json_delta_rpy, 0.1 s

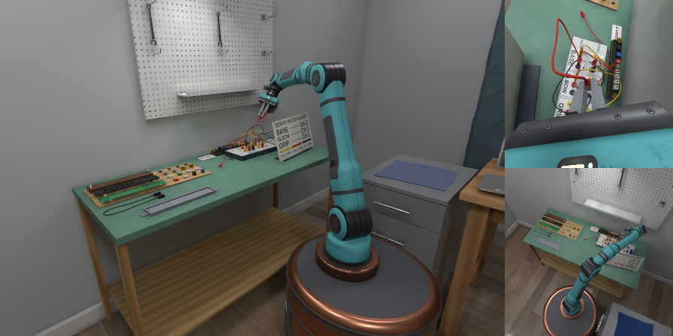R 771 -215 964, 4 61 -79, 89 33 30, 10. Base. Camera -418 1000 1252, 68 -65 -34, -70 -72 -2

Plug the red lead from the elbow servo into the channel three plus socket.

{"arm": {"position": {"x": 3.5, "y": -10.9, "z": -4.5}, "rotation": {"roll": 0.3, "pitch": 2.4, "yaw": -3.3}, "grip": 0.06}}
